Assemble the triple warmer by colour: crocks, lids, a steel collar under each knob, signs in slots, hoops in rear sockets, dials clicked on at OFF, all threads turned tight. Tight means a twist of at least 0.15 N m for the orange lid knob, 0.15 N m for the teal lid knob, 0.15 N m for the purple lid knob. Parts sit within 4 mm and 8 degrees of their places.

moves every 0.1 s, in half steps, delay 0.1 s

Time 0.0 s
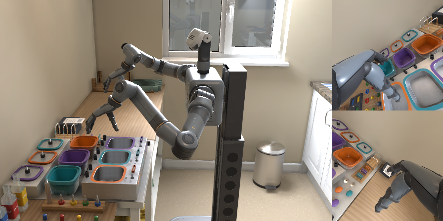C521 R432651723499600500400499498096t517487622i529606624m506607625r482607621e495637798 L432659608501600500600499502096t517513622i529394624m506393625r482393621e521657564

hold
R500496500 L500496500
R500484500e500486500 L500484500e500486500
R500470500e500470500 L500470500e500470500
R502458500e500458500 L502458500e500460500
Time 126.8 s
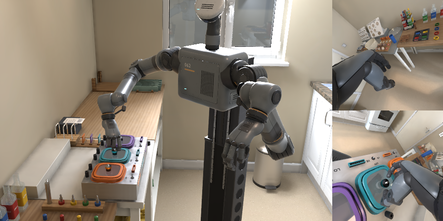C521 R441687624488599507545512411023t517519608i526573610m506544575r487540567e466615721 L555629483500600501571499570036t517480624i526427624m506427624r487460567e609647545

R509488550497464495500
R508492552497462495500
R507494550496462497500
R507496550496464497500
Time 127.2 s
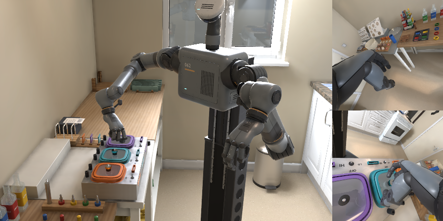C521 R443685634489599501567508426023t517519608i526573610m506544575r487540567e468609725 L555629483500600501571499570036t517480624i526427624m506427624r487460567e609647545

R509498550497464495500
R508500552497464495500
R506502552494462497500
R507504550494462497500
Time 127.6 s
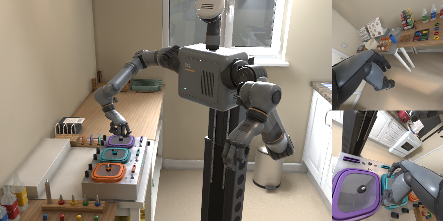C521 R445685646492599494587504450023t517519608i526573610m506544575r487540567e471607728 L555629483500600501571499570036t517480624i526427624m506427624r487460567e609647545

R507506550496464497500
R507508550498464498500
R509508550496464497500
R509508550497464495500
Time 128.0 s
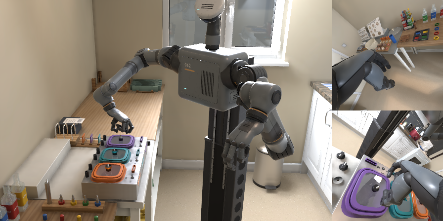C521 R446687657496599489597502476023t517519608i526573610m506544575r487540567e473605730 L555629483500600501571499570036t517480624i526427624m506427624r487460567e609647545

R507510550497462495500
R507514550496462497500e500488502
R507516550496464497500e500486502
R507518550496464497500e500488502
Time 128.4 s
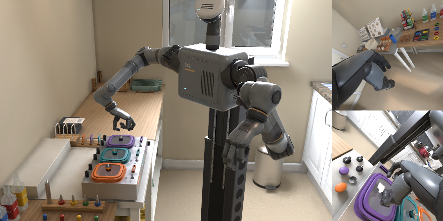C521 R448689668501599485600499504023t517519608i526573610m506544575r487540567e473603730 L555629483500600501571499570036t517480624i526427624m506427624r487460567e609647545

R509522550496464497500e502492502
R507526548496464497500e500498500
R507532548496464497500e498496500
R507546546496466497500
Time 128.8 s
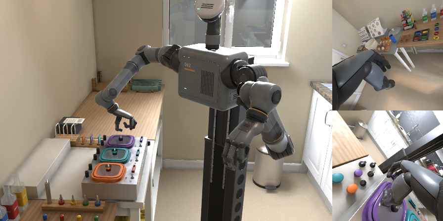C521 R450694677507598483596498528023t517519608i526573610m506544575r487540567e473602730 L556629483500600501571499570036t517480624i526427624m506427624r487460567e609647545

R506558541496470497500
R502566525498480500500
R500568510
R502556498500498500500
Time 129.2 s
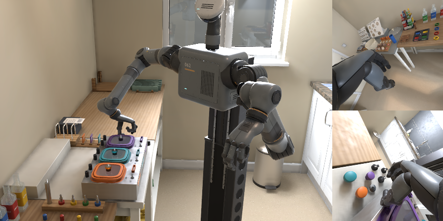C521 R451707685511598483589498545022t518520608i526573610m506544575r487540567e473609729 L555629483500600501572499570036t517480624i526427624m506427624r487460567e609647545

R501534496t499500499
hold
R501502496
hold
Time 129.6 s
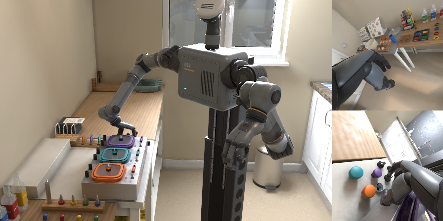C521 R451714685512598483589497546022t518520607i526573610m506544575r487540567e473613728 L555629483500600501572499570036t517480624i526427624m506427624r487460567e609647545

Rt498499500
hold
hold
hold
R499512496
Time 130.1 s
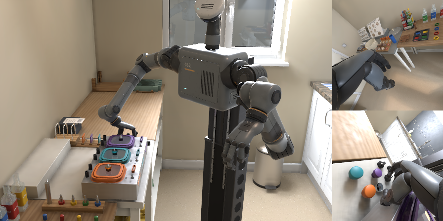C521 R451714685511598483589498546022t518520607i526573610m506544575r487540567e473613728 L555629483500600501571499570036t517480624i526427624m506427624r487460567e609647545

R499528494t498499500
R499536494500498502500
R499536494t497498501
R501530494
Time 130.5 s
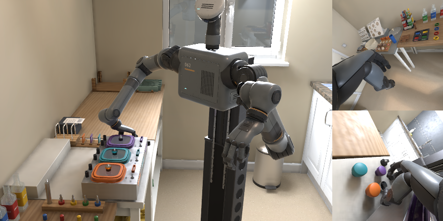C521 R451721685511598483589498546021t518521607i526573610m506544575r487540567e474618726 L555629483500600501572499570036t517480624i526427624m506427624r487460567e609647545

R501518492500500500500
R499508492
hold
Rt499504500i500495500
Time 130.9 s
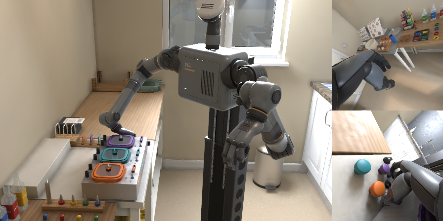C521 R451723685511598483589498546022t518520608i526573609m506544575r487540567e474620725 L556629483500600501572499570036t517480624i526427624m506427624r487460567e609647545

hold
Ri499495500
Rt499502500i500495500
Ri500495500
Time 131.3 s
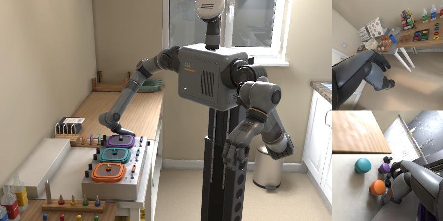C521 R450723684511598483589498546014t519524608i526567609m506544575r487540567e474620725 L555629483500600501571499570036t517480624i526427624m506427624r487460567e609647545

Rt499502500i500495500
Rt499500500i500500501
Rt499500499i500499499m500500499r500500499
Rt499502499i500498499m500500497r500500497
hold
Rt499503499i500496499m500500497r500500497
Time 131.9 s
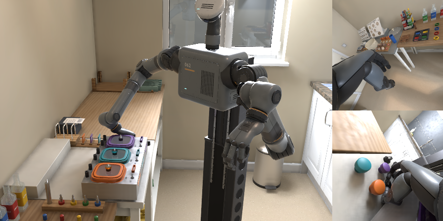C521 R451723684511598483589498546012t518526607i526565608m506544572r487540564e474620725 L556629483500600501571499570036t517480624i526427624m506427624r487460567e609647545

Rm500500497r500500497
Rm500500497
Rm500500497r500500497
hold
R500488498m500500497r500501497
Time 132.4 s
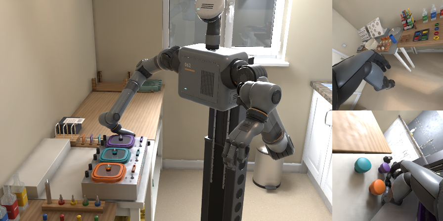C521 R451723684511598483589498546011t518527607i526565609m506544568r487540561e474620725 L555629483500600501571499570036t517480624i526427624m506427624r487460567e609647545

R500468498
R500452498
R500442498
R500434498
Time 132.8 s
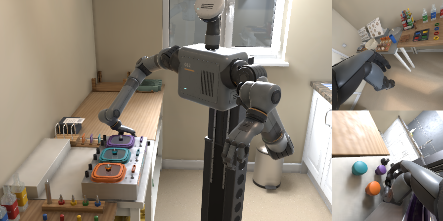C521 R451716684511598483589499546011t518527607i526565609m506544566r487541559e473613727 L555629483500600501571499570036t517480624i526427624m506427624r487460567e609647545

R499426494
R495418479
R490412458
R485416437
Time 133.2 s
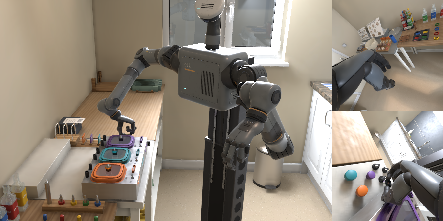C521 R450697680510598483589499546011t518527607i526565609m506544566r487541559e471602729 L555629483500600501571499570036t517480624i526427624m506427624r487460567e609647545

R482428420
R477450412
R477476412
R482496431
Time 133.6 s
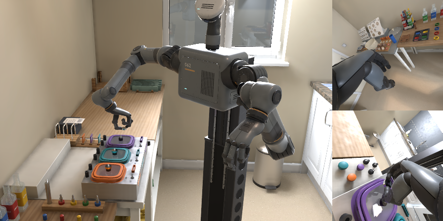C521 R446686664511598483589498546011t518527607i526565609m506544566r487541559e464605723 L556629483500600501571499570036t517480624i526427624m506427624r487460567e609647545

R490512460t501500500m500501500r500501500
R498514486t501499500m500501501r500501501
R503508496m500500502r500500502
hold
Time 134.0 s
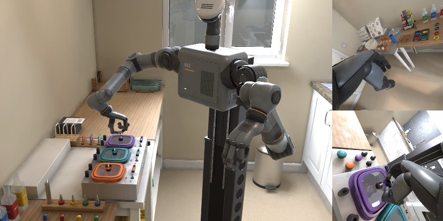C521 R444688656511598483589498546012t518526607i526564609m506544566r487542559e462611719 L555629483500600501571499570036t517480624i526427624m506427624r487460567e609647545

Rt500501500i500497499
R498500500
hold
hold
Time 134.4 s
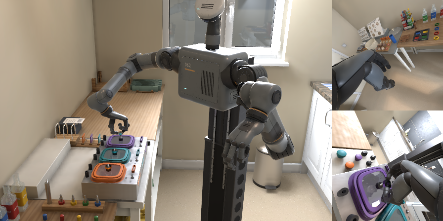C521 R444688656511598483589498546012t518526608i526564609m506544568r487541560e462611720 L555629483500600501571499570036t517480624i526427624m506427624r487460567e609647545

hold
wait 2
R501502504502500500500
R501504506504500503500
R501502504504500503500
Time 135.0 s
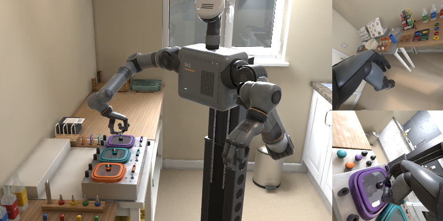C521 R445688657511598484589498546012t518526608i526564609m506544568r487541560e462610720 L555629483500600501571499570036t517480624i526427624m506427624r487460567e609647545

R502502502
R500504500
R500506500
R500506500
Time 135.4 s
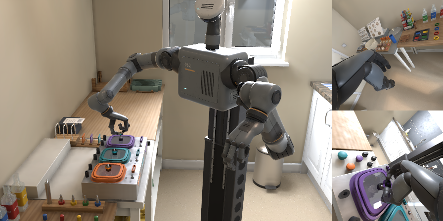C521 R445689657510598485589498546012t518526608i526564609m506544568r487541560e462611720 L556629483500600501571499570036t517480624i526427624m506427624r487460567e609647545

R500504500
R500504500
hold
R500502500
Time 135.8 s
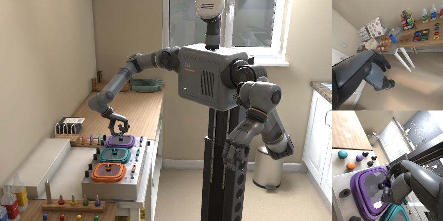C521 R445690657510598485589498546012t518526608i526564609m506544568r487541560e462611719 L555629483500600501571499570036t517480624i526427624m506427624r487460567e609647545

R500502500
hold
hold
hold
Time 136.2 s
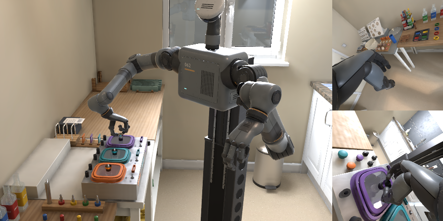C521 R445690657510598485589498546012t518526608i526564609m506544568r487541560e462612719 L555629483500600501571499570036t517480624i526427624m506427624r487460567e609647545

R500508500
R500518500
R500518500
R502514500i500498499m500500501
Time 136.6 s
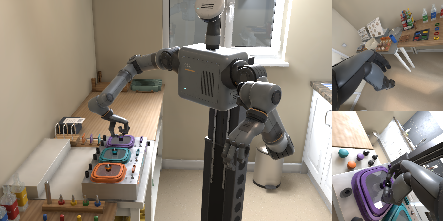C521 R445694657510598485589498546012t518526608i526564609m506544568r487541560e462614719 L555629483500600501571499570036t517480624i526427624m506427624r487460567e609647545

Ri500499500m500500501
Rt500499500i500501500m500500499
Rt500498500i500501500m500500499
Rt500497500i500502500
Rt500497500i500503500
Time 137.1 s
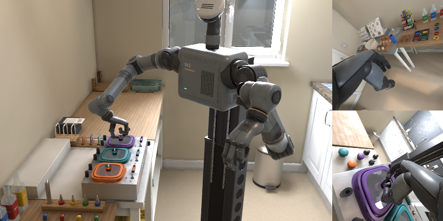C521 R445694657510598485589498546014t518524608i526566609m506544568r487541560e462614719 L555629483500600501571499570036t517480624i526427624m506427624r487460567e609647545

Rt500495500i501507500m500500501r500500501
Rm500500504r500499503
Rm500500506r500499505
Rt499499500i500502500
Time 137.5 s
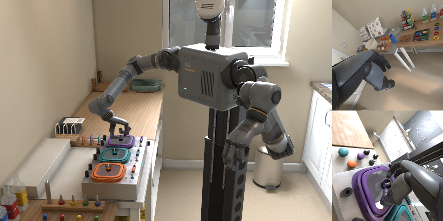C521 R445694657510598485589498546022t518519608i526572609m506544572r487540564e462614719 L555629483500600501571499570036t517480624i526427624m506427624r487460567e609647545

Rt499500500m500500503r500500503
Rm500500502
Rr500500501
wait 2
R500480500
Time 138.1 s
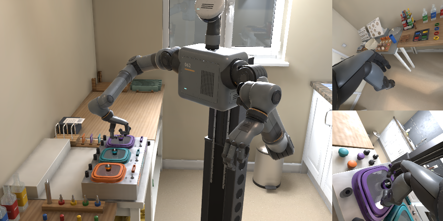C521 R445694657510598485589498546023t517519608i526573609m506544575r487540566e462614719 L555629483500600501571499570036t517480624i526427624m506427624r487460567e609647545

R500458502
R499444506
R500442514
R499454532
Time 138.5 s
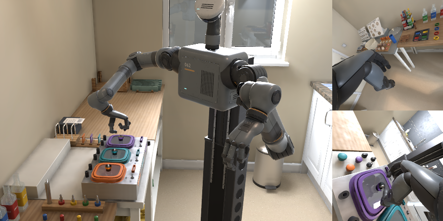C521 R445683659509598485589499546023t517519608i526573609m506544575r487540566e462606721 L555629483500600501571499570036t517480624i526427624m506427624r487460567e609647545

R499474546
R500490542
R500498528
hold
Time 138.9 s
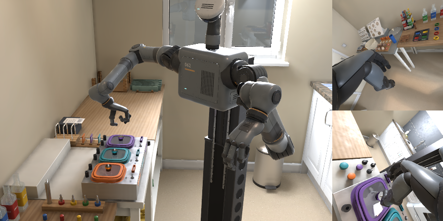C521 R445680667510598485589498546023t517519608i526573609m506544575r487540566e465598725 L556629483500600501571499570036t517480624i526427624m506427624r487460567e609647545

hold
R500500500
hold
hold
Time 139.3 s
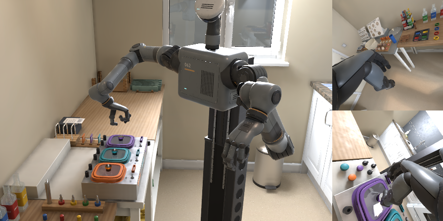C521 R444680667510598485589498546023t517519608i526573609m506544575r487540566e466598725 L555629483500600501571499570036t517480624i526427624m506427624r487460567e609647545

Rt500498503i500504505m500500504
Rt500491511i501514513m500506522
Rt500478515i502525515m500529544
Rt500473511i502527508m500554544
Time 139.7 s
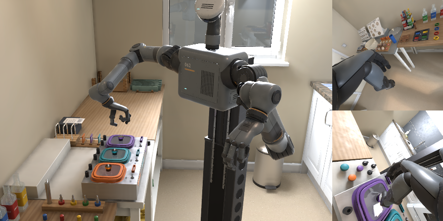C521 R444680667510598485589498546054t517505622i528594625m506556609r487540566e466598725 L555629483500600501571499570036t517480624i526427624m506427624r487460567e609647545

Rt500477503m500553527
Rt500488499i501508498m500539507
Rt500495499m500518500
Ri500501500
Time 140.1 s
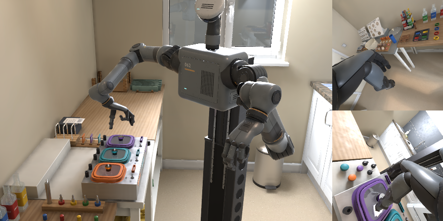C521 R444680667510598485589498546096t517488622i529606623m506605625r487540566e466598725 L555629483500600501571499570036t517480624i526427624m506427624r487460567e609647545

hold
Rt500502501i499492502m500498500
R497496506502504500500t500507502i499488502m500492500
R496496514504510501500t500511502i499489501m500488500
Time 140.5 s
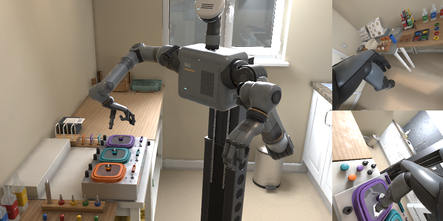C521 R444679668509599486590498544092t517491623i528597625m506602625r487540566e466598726 L555629483500600501571499570036t517480624i526427624m506427624r487460567e609647545

R495502518504514503500t500513501i499489500m500489500
R495508519504514503500i499490499m500489499
R495512519504514503500i499490500m500489500
R495516519506514501500t500505499i499489500m500488500
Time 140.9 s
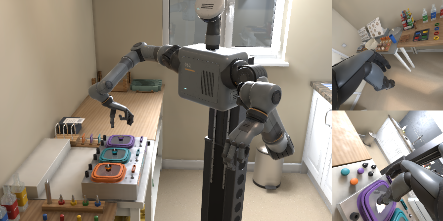C521 R443682672506599488594498534067t517503624i527585625m506588625r487540566e468597727 L555629483500600501571499570036t517480624i526427624m506427624r487460567e609647545

R495518519506514501500t500509499i500495500m500488500
R495518519504514503500t500511500i500496500m500494500
R495520519504514503500t500510500i500496500m500495500
R495520519504514503500t500501500i500497500m500498500
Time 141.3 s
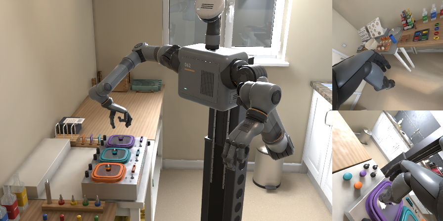C521 R441686677504599491597498524048t517514624i526578625m506579625r487540566e470598728 L555629483500600501571499570036t517480624i526427624m506427624r487460567e609647545

R495522519504514503500t500503499i500494499m500495499r500500498
R495522519506512501500t500502500i500499500m500498500r500500501e500500500
R493524517506512501500i500499500m500499500r500500501
R493524517504514503500t500506500i500498500m500497500r500500499
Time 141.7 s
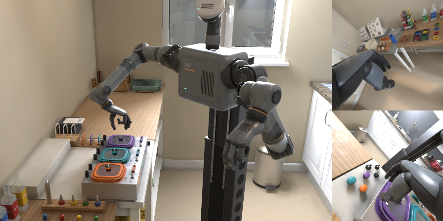C521 R440691681502600494599499514044t517516624i526576625m506576624r487540567e470599729 L555629483500600501571499570036t517480624i526427624m506427624r487460567e609647545

R495526519504514503500t500501500i500499500m500499500r500500501
R495526519506514503500t500501500i500501500m500501500r500500501
R495528519506514503500r500500501
R495532519504514503500
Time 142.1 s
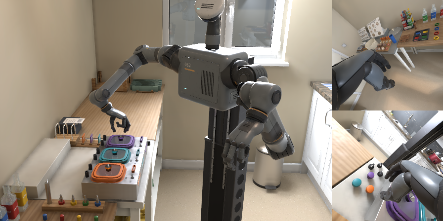C521 R439696685500600497600500504042t517517624i526575625m506576624r487540567e471602729 L556629483500600501571499570036t517480624i526427624m506427624r487460567e609647545

R495536518504514501500
R496536516504512501500
R496530512502508502500
R497524506502504502500
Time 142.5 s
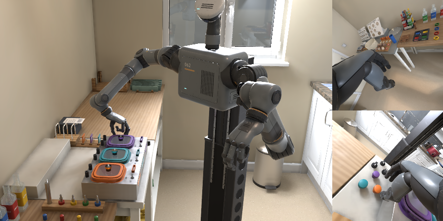C521 R438704688499600499600501496042t517517624i526576625m506576624r487540567e472607729 L555629483500600501571499570036t517480624i526427624m506427624r487460567e609647545

R500514502
hold
hold
hold
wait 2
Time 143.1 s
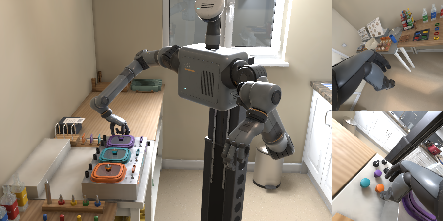C521 R438705688499600499600501495042t517517624i526576625m506576624r487540567e472608728 L555629483500600501571499570036t517480624i526427624m506427624r487460567e609647545

hold
R500516500
R500532500
R500542500
R500544500t500503500i500497500m500497500
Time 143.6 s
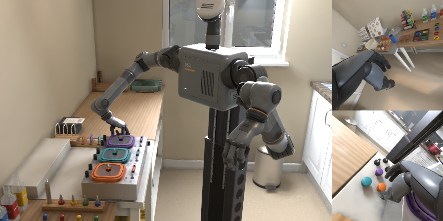C521 R438712688499600499600501495042t517517624i526576625m506576624r487540567e472613727 L555629483500600501571499570036t517480624i526427624m506427624r487460567e609647545

R500534498t500509500i499492500m500492500
R500520500t500512500i499489500m500488500
Rt501511498i500495499m500496499r500500499
R502502500t500500499i500499500m500499500r500500499
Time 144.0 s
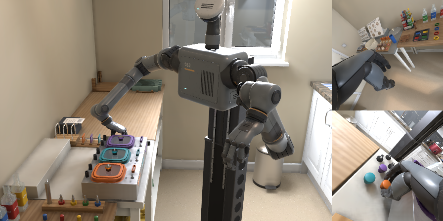C521 R438716688499600499600501495025t517527623i525568624m506568624r487540566e472617725 L555629483500600501571499570036t517480624i526427624m506427624r487460567e609647545

Rt501509498i500495499m500495499
R500500500t502524492i499485496m500485495r500500498
Rt505540482i498477492m500479491r500500497
Rt505541480i498477491m500480490
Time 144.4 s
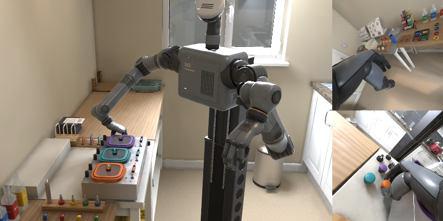C521 R438716688499600499600501495021t517528623i525566624m506566624r487540564e472617725 L555629483500600501571499570036t517480624i526427624m506427624r487460567e609647545

R500496500t505540481i498478492r500500497
R500480500t505537483i498479493m500480491r500500497
R500462500t505534485i498481493m500482492
R500450500t505531488i499483495m500484494r500500497
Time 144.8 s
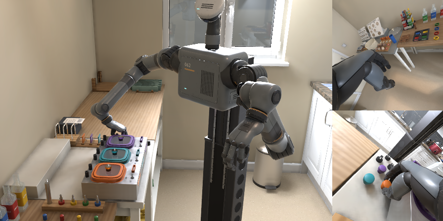C521 R438712688499600499600501495021t516529623i525566624m506566624r487540561e472613727 L555629483500600501571499570036t517480624i526427624m506427624r487460567e609647545

R500444500t505526491i499486496m500487495
R501438496t504522493i499488497m500488496r500501497
R501432490t504519494i499489497m500489496e497448510
R500422472t503517495i499490497m500491496e493448505
